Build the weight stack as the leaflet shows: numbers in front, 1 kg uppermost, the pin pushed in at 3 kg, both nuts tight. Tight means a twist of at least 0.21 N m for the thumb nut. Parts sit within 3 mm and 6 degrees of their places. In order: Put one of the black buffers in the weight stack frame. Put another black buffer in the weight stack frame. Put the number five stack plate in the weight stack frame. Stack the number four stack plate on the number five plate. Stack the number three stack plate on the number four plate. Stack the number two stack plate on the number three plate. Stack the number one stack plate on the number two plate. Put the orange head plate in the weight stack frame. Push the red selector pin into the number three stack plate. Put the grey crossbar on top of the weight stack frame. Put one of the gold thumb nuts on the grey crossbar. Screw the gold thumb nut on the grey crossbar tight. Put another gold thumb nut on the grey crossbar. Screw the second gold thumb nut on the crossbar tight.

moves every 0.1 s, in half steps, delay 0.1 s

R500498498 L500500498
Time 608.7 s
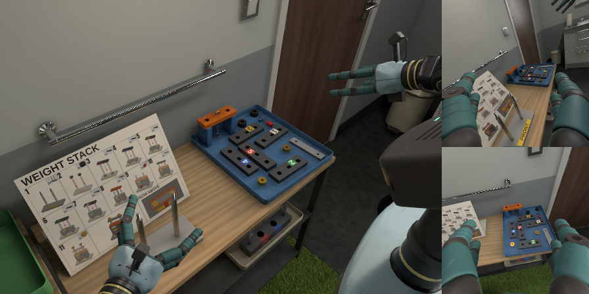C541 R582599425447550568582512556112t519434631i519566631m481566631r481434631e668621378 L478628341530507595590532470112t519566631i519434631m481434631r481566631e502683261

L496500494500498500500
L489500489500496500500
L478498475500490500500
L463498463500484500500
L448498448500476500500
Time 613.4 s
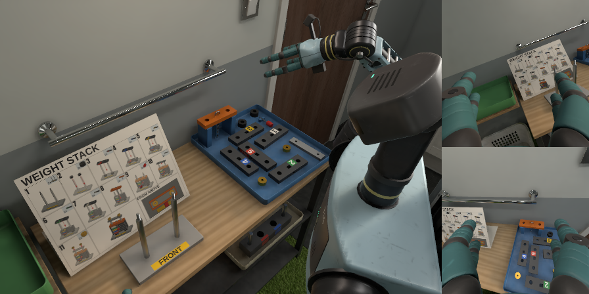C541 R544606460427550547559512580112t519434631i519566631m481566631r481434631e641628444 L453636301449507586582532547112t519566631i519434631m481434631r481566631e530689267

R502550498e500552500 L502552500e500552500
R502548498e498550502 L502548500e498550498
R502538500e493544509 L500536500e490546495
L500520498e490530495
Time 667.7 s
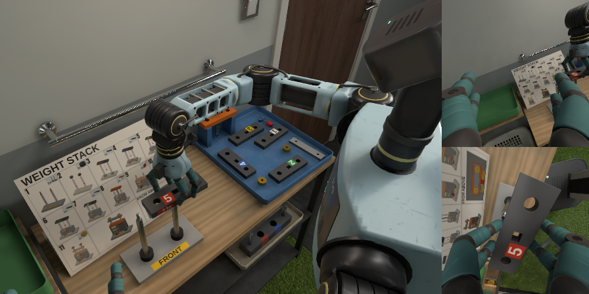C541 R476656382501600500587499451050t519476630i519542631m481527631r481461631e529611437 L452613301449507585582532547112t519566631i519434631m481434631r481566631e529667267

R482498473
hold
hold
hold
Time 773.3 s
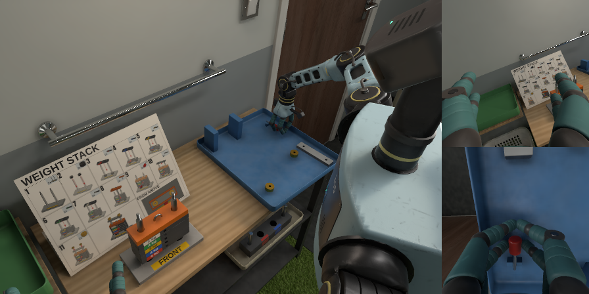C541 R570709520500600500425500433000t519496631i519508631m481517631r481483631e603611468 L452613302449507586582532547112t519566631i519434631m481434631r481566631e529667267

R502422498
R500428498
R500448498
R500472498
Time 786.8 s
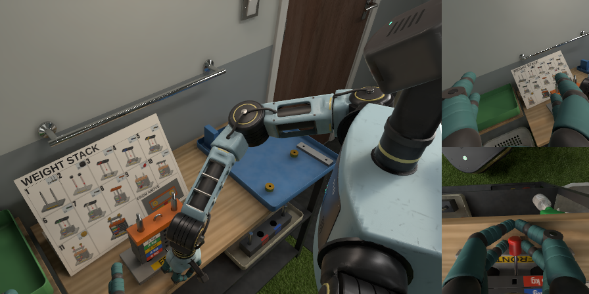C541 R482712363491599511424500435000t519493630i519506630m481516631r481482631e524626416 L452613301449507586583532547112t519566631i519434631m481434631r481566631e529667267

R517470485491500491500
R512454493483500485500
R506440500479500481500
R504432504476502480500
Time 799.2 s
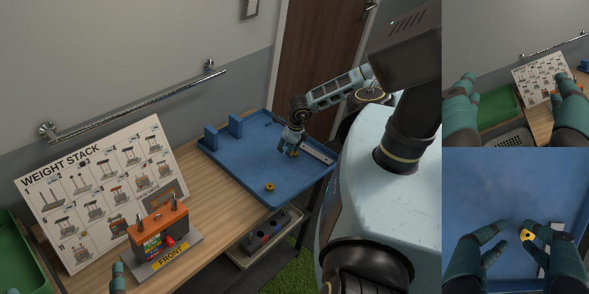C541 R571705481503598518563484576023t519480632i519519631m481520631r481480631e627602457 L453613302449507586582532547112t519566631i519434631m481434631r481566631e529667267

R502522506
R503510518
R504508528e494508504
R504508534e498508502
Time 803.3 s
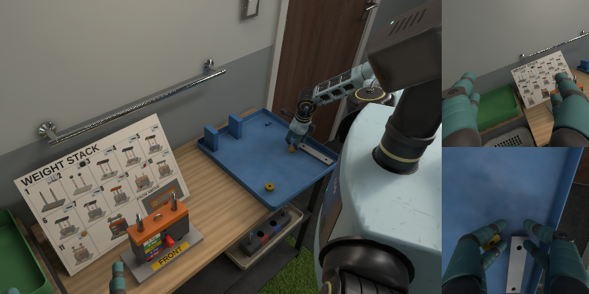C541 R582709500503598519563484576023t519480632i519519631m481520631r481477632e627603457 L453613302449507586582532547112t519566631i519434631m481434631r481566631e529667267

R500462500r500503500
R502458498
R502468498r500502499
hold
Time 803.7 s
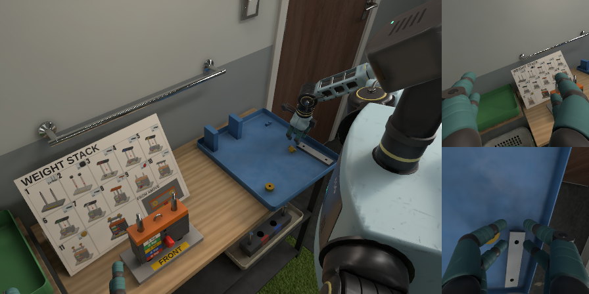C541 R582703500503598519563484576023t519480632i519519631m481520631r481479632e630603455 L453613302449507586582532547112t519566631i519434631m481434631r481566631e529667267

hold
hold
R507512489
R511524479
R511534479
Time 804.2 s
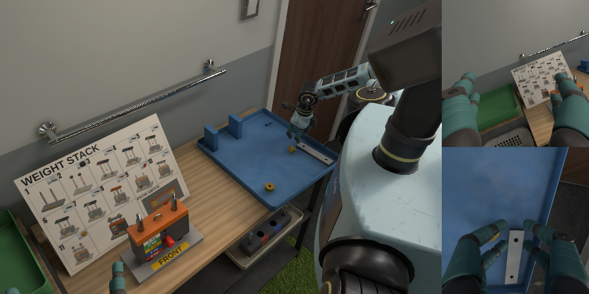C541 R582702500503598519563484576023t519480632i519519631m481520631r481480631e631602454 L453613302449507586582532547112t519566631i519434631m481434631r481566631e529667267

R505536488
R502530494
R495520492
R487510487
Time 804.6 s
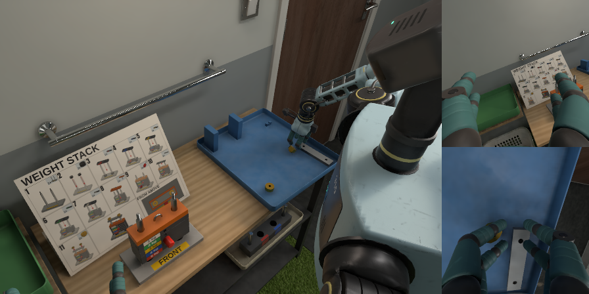C541 R583708497503598519563484576023t519480632i519519631m481520631r481480631e629603456 L453613302449507586582532547112t519566631i519434631m481434631r481566631e529667267

R478504479
R476500478
R479500481t500499500
R487498487
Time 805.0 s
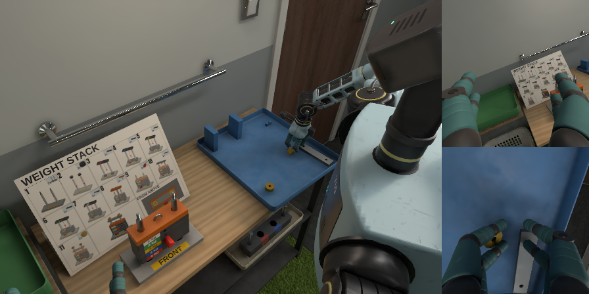C541 R580710495503598519563484576023t519481631i519519631m481520631r481481631e627603457 L453613302449507586582532547112t519566631i519434631m481434631r481566631e529667267

R493494492t500500499r500499501
R498484496
R500472498
R502462498e521496484
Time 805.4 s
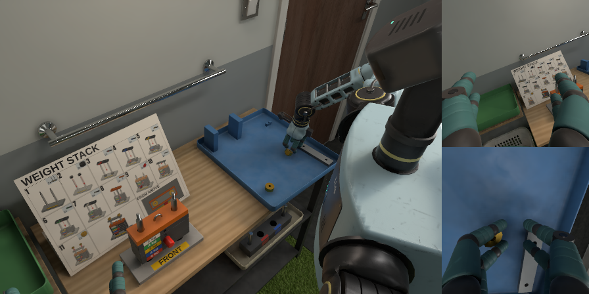C541 R578709493503598519563484576023t519481631i519519631m481520631r481480631e627603457 L453613302449507586582532547112t519566631i519434631m481434631r481566631e529667267

R502458498t500500501e521498482
R502470498r500501500
hold
hold
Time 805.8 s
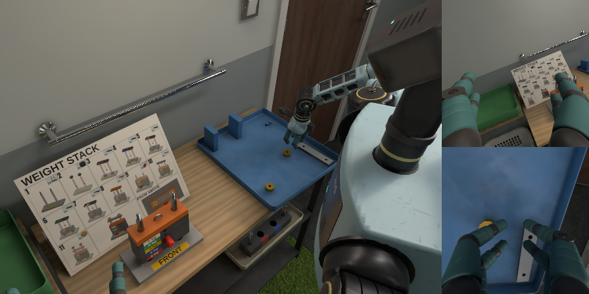C541 R578703493503598519563484576023t519480631i519519631m481520631r481480631e631602454 L453613302449507586582532547112t519566631i519434631m481434631r481566631e529667267

hold
R512494499
R526488500
R534484500
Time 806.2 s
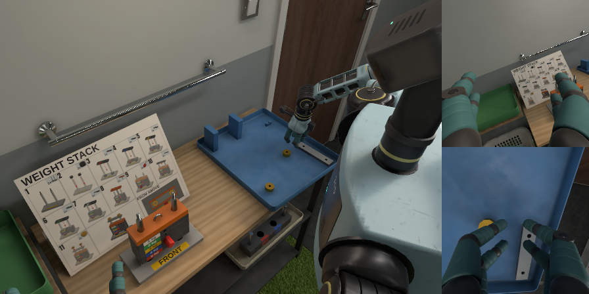C541 R579702493503598519563484576023t519481632i519519631m481520631r481481631e631602454 L452613302449507586582532547112t519566631i519434631m481434631r481566631e529667267

R534486500
R522490498
hold
R504498500
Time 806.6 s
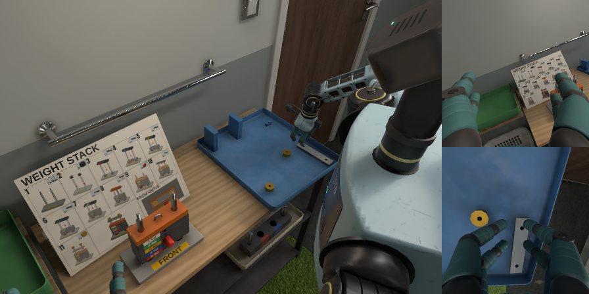C541 R584700493503598519563484576023t519481632i519519631m481520631r481481631e635600451 L453613302449507586582532547112t519566631i519434631m481434631r481566631e529667267

hold
hold
hold
R491498491500490500500
R481500483500478502500
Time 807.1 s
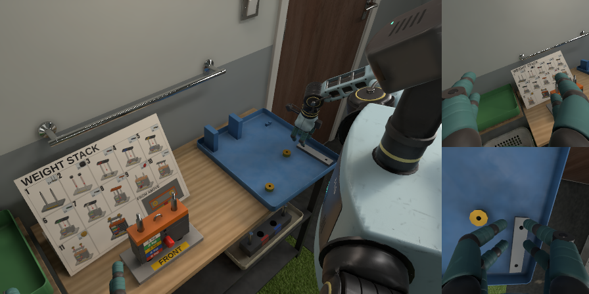C541 R584700493503598519563484576023t519481632i519519631m481520631r481481631e635600451 L453613302449507586582532547112t519566631i519434631m481434631r481566631e529667267

R466500472498460504500
R457500465498452504500e498502502
R460500467500454504500
R468500474500464504500
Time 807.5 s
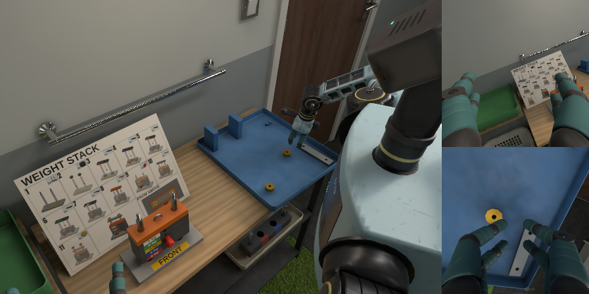C541 R579700489497598518545485588023t519481632i519519631m481520631r481481631e634599451 L453613302449507586582532547112t519566631i519434631m481434631r481566631e529667267

R483500483500478504500
hold
hold
hold
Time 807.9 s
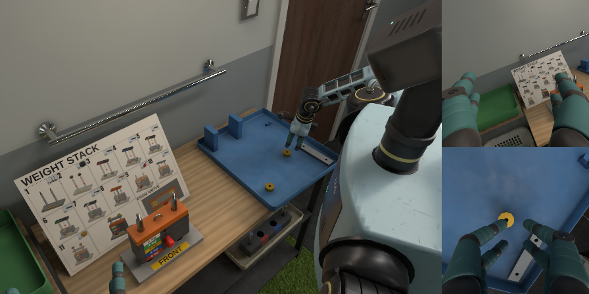C541 R575700486493598518533485593023t519481632i519519631m481520631r481481631e634599451 L453613302449507586582532547112t519566631i519434631m481434631r481566631e529667267

R500498500500500500500
hold
R500508498
R500524498
R500538498
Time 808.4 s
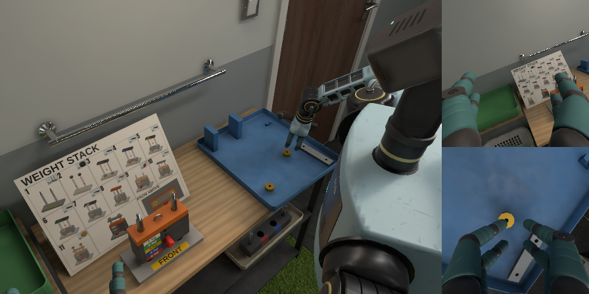C541 R575701486493598518533486593023t519481632i519519631m481520631r481481631e634600451 L453613302449507586582532547112t519566631i519434631m481434631r481566631e529667267

R502542500
R502536500
R506524502
R513512507
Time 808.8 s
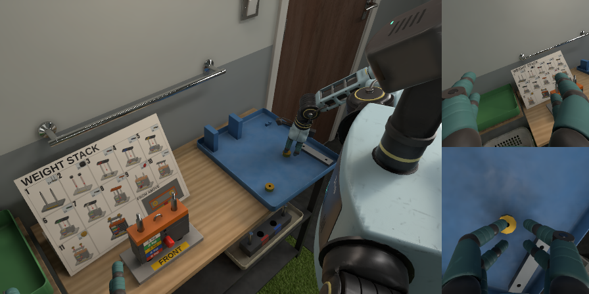C541 R575707486493598518533486593022t519481631i519519631m481520631r481481631e631601454 L453613302449507586583532547112t519566631i519434631m481434631r481566631e529667267

R523510516t500499500
R530510522
R530508522e506500496
R525508518e506504496
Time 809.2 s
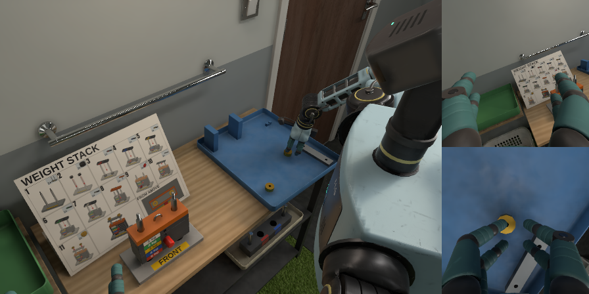C541 R577707488492598518533486593023t519480631i519519631m481520631r481481631e631601454 L452613301449507586582532547112t519566631i519434631m481434631r481566631e529667267

R517506513
R513498507t499500501
R508486505
R504472504
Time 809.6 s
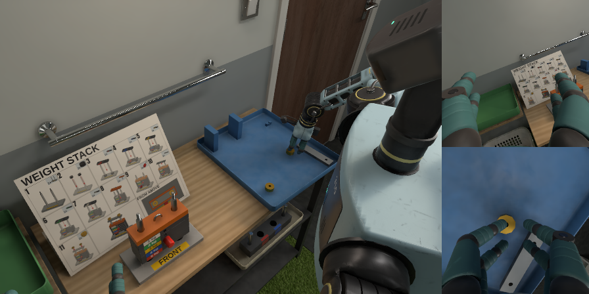C541 R580707490492598517533486593023t519480631i519519631m481520631r481481631e632601453 L452613301449507586583532547112t519566631i519434631m481434631r481566631e529667267

R500460500
R500462498
R502476498
hold
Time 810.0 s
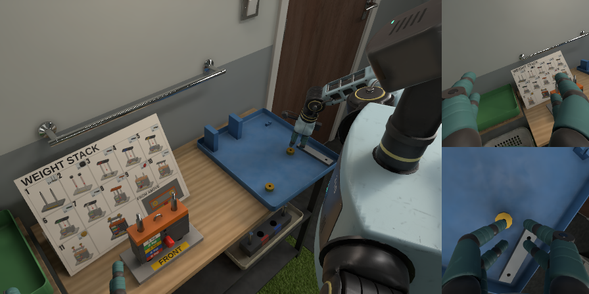C541 R580702490493598518533486593023t518480631i519519631m481520631r481481631e634599451 L453613302449507586582532547112t519566631i519434631m481434631r481566631e529667267

hold
hold
R484494501
R466488504
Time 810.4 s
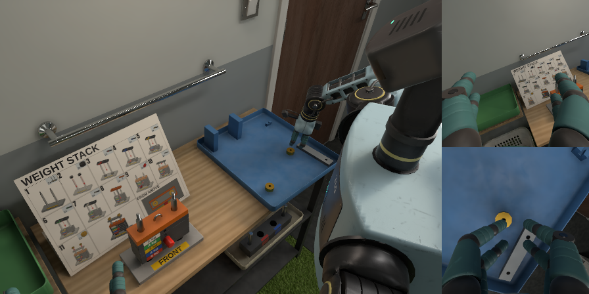C541 R580701490493598518533486593023t518480631i519519631m481520631r481481631e635599450 L453613302449507586582532547112t519566631i519434631m481434631r481566631e529667267

R454486507
R456488507e481516517
R470490506
hold
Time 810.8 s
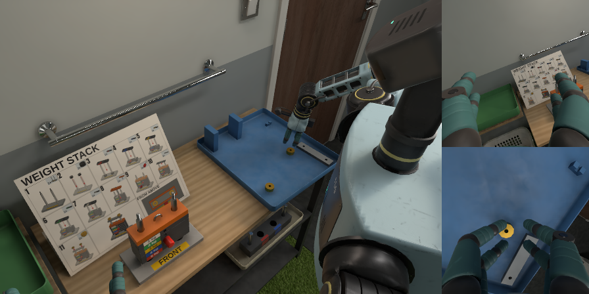C541 R573699492493598518533486593023t518480631i519519631m481520631r481481631e632600453 L452613302449507586582532547112t519566631i519434631m481434631r481566631e529667267

hold
hold
hold
hold
R502516496
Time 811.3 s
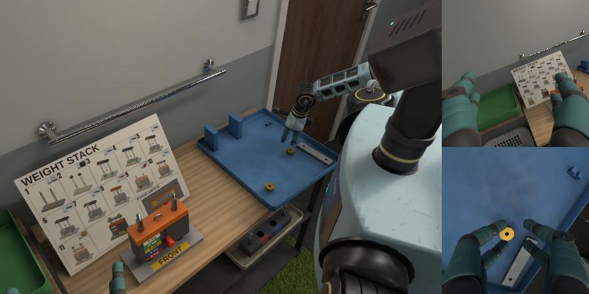C541 R572699492493598518533486593023t518480631i519519631m481520631r481481631e632601454 L453613302449507586582532547112t519566631i519434631m481434631r481566631e529667267

R502532494
R502544494
R500540498
R500530502
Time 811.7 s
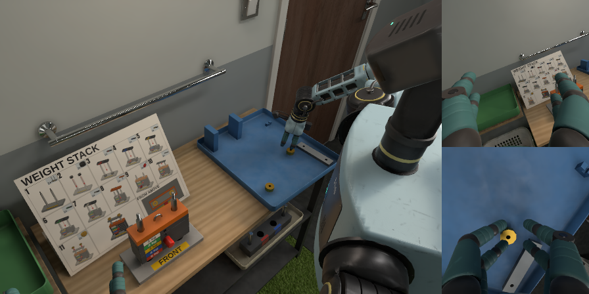C541 R572704491493598518533486593023t518480631i519519631m481520631r481481631e630601455 L453613302449507586582532547112t519566631i519434631m481434631r481566631e529667267

R502518506
R503510518
R504510530
R505510538r500500501
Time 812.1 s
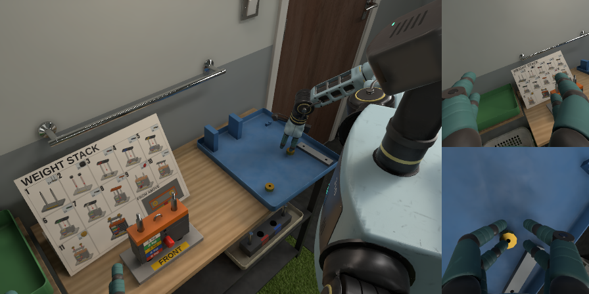C541 R572706492493598517533486593023t518480631i519519631m481520631r481480631e627602457 L453613301449507586582532547112t519566631i519434631m481434631r481566631e529667267

R504508534
R504506522r500499501
R505504514
R502490506
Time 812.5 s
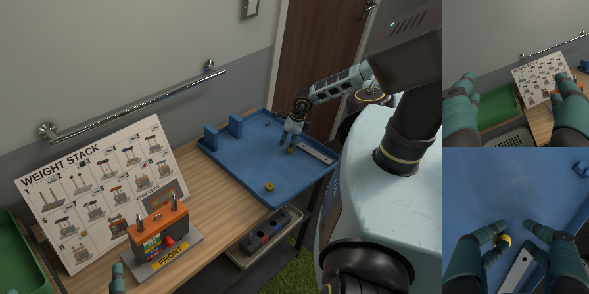C541 R572707497493598517533486593023t518480631i519519631m481520631r481483630e626603458 L453613301449507586583532547112t519566631i519434631m481434631r481566631e529667267

R502478502r500496502
R502464500
R502458498r500499500
R502468498r500501500
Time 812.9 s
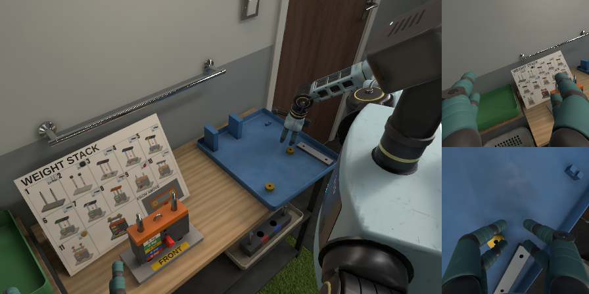C541 R573703498493598518533486593023t518480631i519519631m481520631r481480632e627602457 L452613302449507586582532547112t519566631i519434631m481434631r481566631e529667267

Rr500501499
hold
hold
R514500493496508500500t501495500i500506500m500505500r500494500e510504493
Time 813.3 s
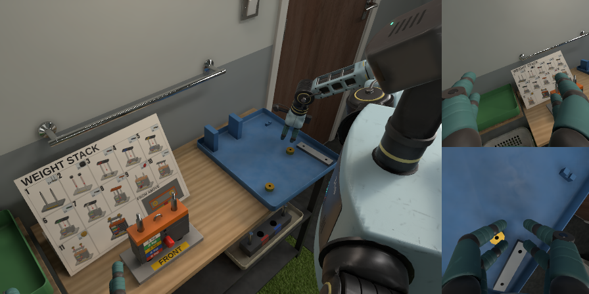C541 R573700498493598518533485593023t518480631i519519631m481520631r481481631e629601456 L453613302449507586582532547112t519566631i519434631m481434631r481566631e529667267

R531500486492518501500t501484500i500517500m500516500r500483500e517502487
R556500474486534499500e528498476
R578500462482546499500
R589502458478554498500
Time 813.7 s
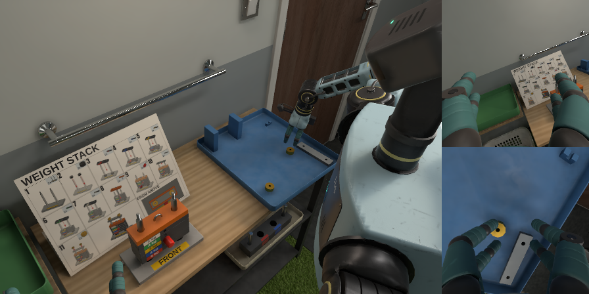C541 R578700495495599513544490589051t519466632i519533631m481533631r481467631e631601454 L453613302449507586582532547112t519566631i519434631m481434631r481566631e529667267

R591500457478554496500
R574502467482544495500
R554502474486532497500e521496478
hold
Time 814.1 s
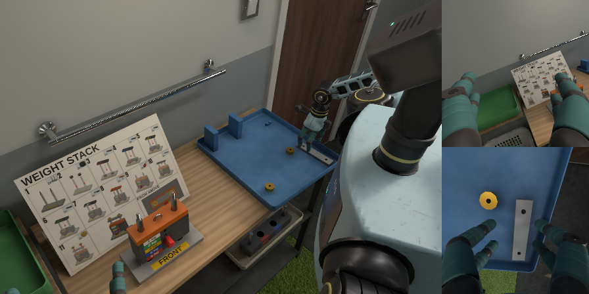C541 R593701488499600502568499573056t519464631i519536631m481536631r481464631e637598448 L453613302449507586582532547112t519566631i519434631m481434631r481566631e528667267

R514500493496508498500
hold
hold
hold
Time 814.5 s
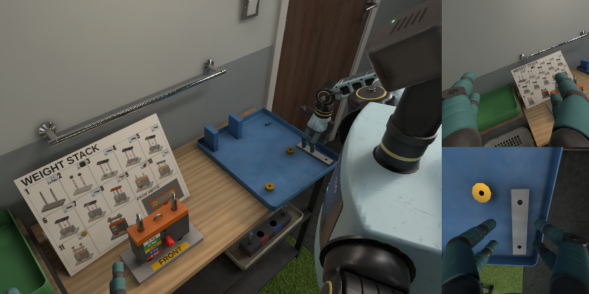C541 R595701487500600500572500569056t519464631i519536631m481536631r481464631e639598446 L453613302449507586582532547112t519566631i519434631m481434631r481566631e529667267

R500514500
R500530500
R500546500
R500550498
R500544498
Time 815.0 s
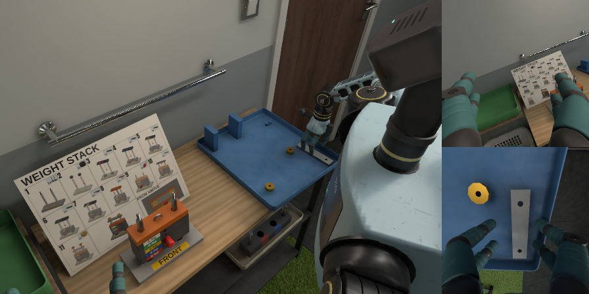C541 R595705487500600500572500569056t519464631i519536631m481536631r481464631e637599449 L453613302449507586582532547112t519566631i519434631m481434631r481566631e529667267

R502534498
hold
hold
R500500498
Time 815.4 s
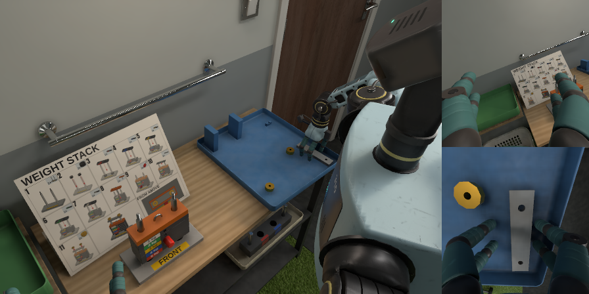C541 R595712487500600500572500569056t519464631i519536631m481536631r481464631e634601452 L453613302449507586582532547112t519566631i519434631m481434631r481566631e529667267

R500500498
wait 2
Rt500505500i500495500m500495500r500505500
hold
Rt500505500i500495500m500495500r500505500
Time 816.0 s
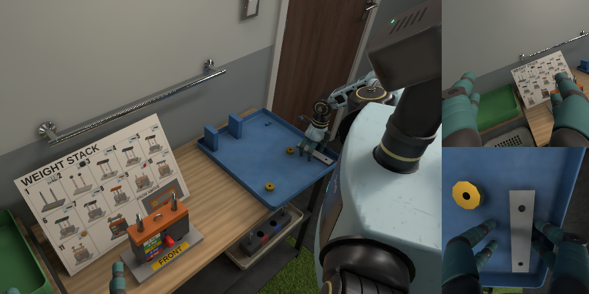C541 R595712487500600500572500569054t519465632i519535631m481535631r481465631e634601452 L453613302449507586582532547112t519566631i519434631m481434631r481566631e529667267

Rt500506500i500495500m500495500r500505500
Rt500506500i500495500m500499500r500505500
Rt500506500i500500499m500501500r500505500
Rt500506500i500501500m500501500r500505500
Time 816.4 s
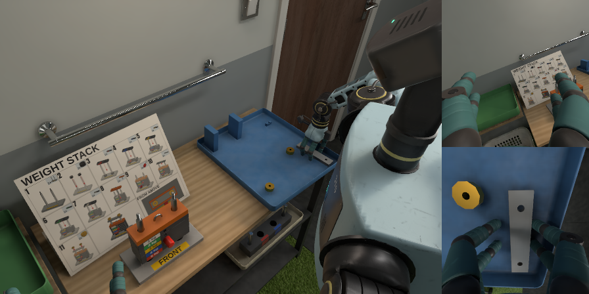C541 R595712487500600500572500569042t519473632i519530631m481531631r481471631e634601452 L453613302449507586582532547112t519566631i519434631m481434631r481566631e529667267

Rt500506500r500505500
Rt500506499r500505500
Rt500506499r500505500
Rt500506500r500505500
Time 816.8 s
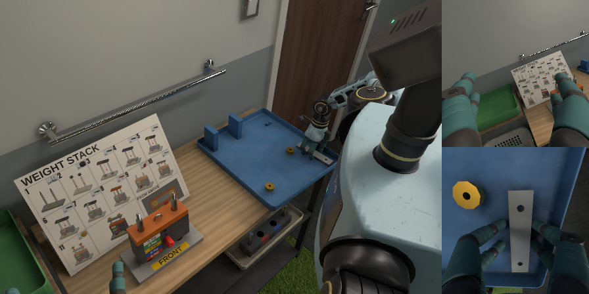C541 R595712487500600500572500569036t519480631i519532631m481532631r481476631e634601452 L453613302449507586582532547112t519566631i519434631m481434631r481566631e529667267

Rr500505500
Rt500504500r500505500
Rt499500500r500505500
Rr500505500
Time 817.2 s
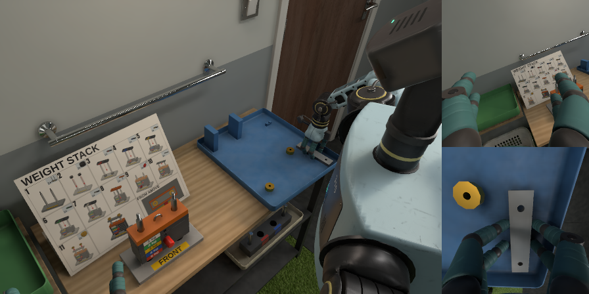C541 R595712487500600500572500569031t519485631i519532631m481532631r481482631e634601452 L453613302449507586582532547112t519566631i519434631m481434631r481566631e529667267

Rr500505500
Rr500502500
Rt500511496i500484497m500484497r500514494
Rt500520491i500469490m500469490r500527485
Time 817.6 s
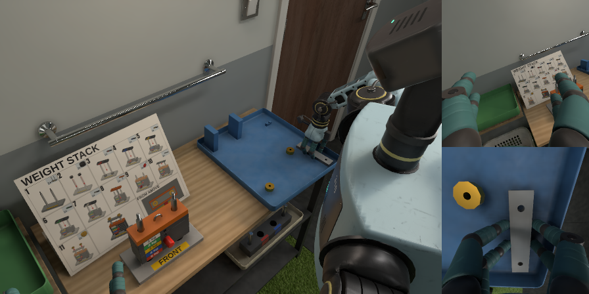C541 R595712487500600500572500569031t518485631i519531631m481532631r481485631e634601452 L453613302449507586582532547112t519566631i519434631m481434631r481566631e529667267

Rt500526486i500460482m500460482r500536476
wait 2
R500482498t501524487m500462483
R500462498e519492481
R500436498e534484466
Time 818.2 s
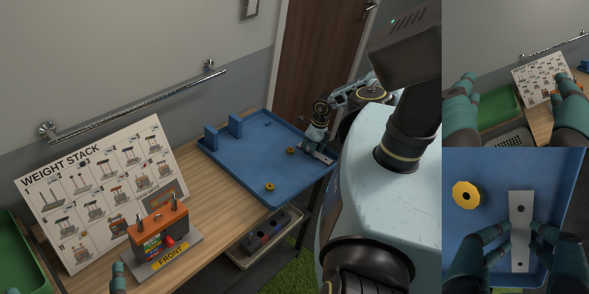C541 R595712487500600500572500569025t518487630i519529631m481529631r481487630e634601452 L453613302449507586582532547112t519566631i519434631m481434631r481566631e529667267

R502416498
R502420498
R502438498
R500464500
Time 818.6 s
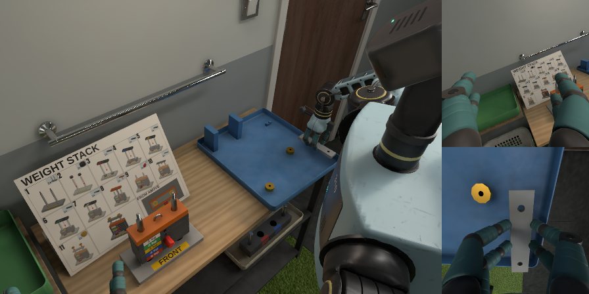C541 R595700487500600500572500569025t519487630i519529631m481529631r481487630e639598446 L453613302449507586582532547112t519566631i519434631m481434631r481566631e529666267

hold
hold
hold
hold
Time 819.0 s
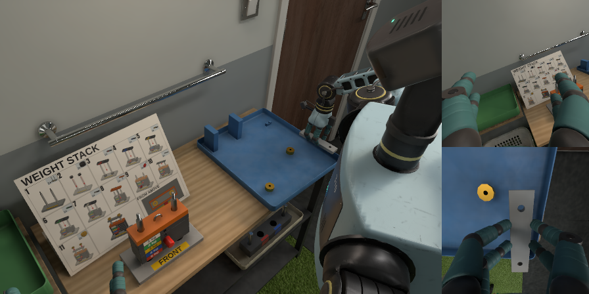C541 R595696488500600500572500569025t519487630i519529631m481529631r481487630e640597444 L453613302449507586582532547112t519566631i519434631m481434631r481566631e529666267

R485490489502496500500
R466484478502490500500
R437472462500482500500
R414464450500474500500e483504517
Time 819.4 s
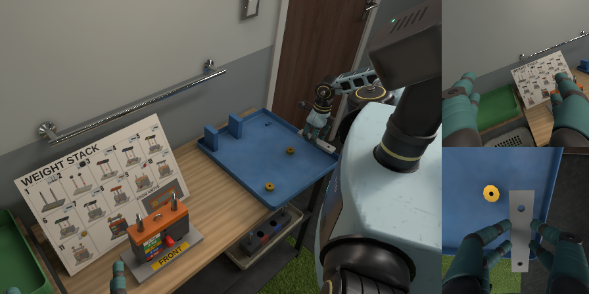C541 R592695486500600500570500571025t519487630i519529631m481529631r481487630e640596445 L453613302449507586582532547112t519566631i519434631m481434631r481566631e529666267

R396458441500468500500e476506526
R385454438500464500500e470516532
R381452434500462500500
R381452432500462500500
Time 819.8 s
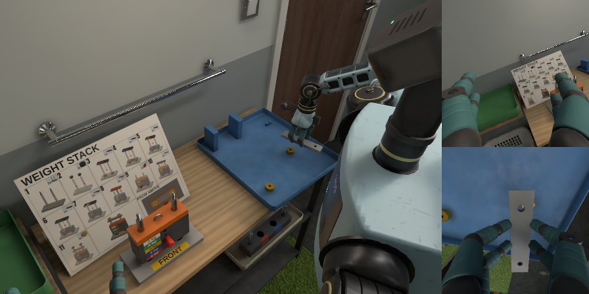C541 R574688476500600501555499583025t519487630i519529631m481529631r481487630e637597448 L453613302449507586582532547112t519566631i519434631m481434631r481566631e529667267

R383454430498462500500
R384454426498462500500
R390454420498464500500
R394454413500464502500
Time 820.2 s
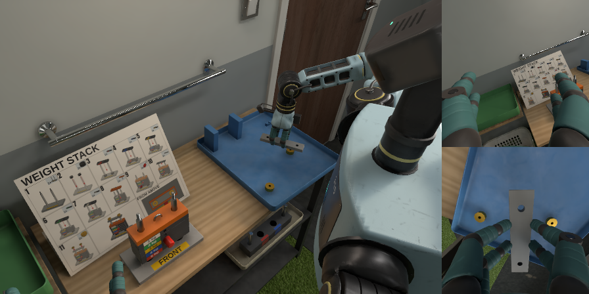C541 R554681464501600500535500594025t519487630i519529631m481529631r481487630e627600457 L452613302449507586582532547112t519566631i519434631m481434631r481566631e529667267

R399454407500466502500
R403456401500466502500
R407456398500466500500
R408458396498466500500t499523488i501461482m501462483r501534478
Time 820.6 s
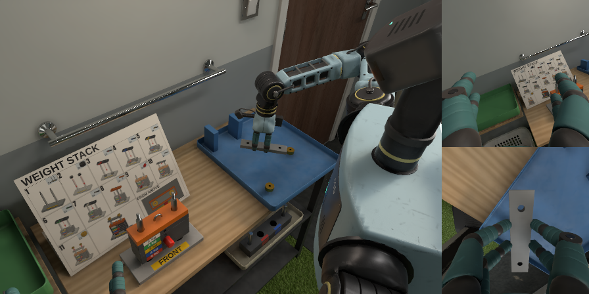C541 R536673449500600501516499599025t519487630i519529631m481529631r481487630e612604465 L453613302449507586582532547112t519566631i519434631m481434631r481566631e529667267

R410456396498466500500e363518522
R410456396498466500500e358512510
R410456396500466502500e356506498
R410458394500466502500e353504484
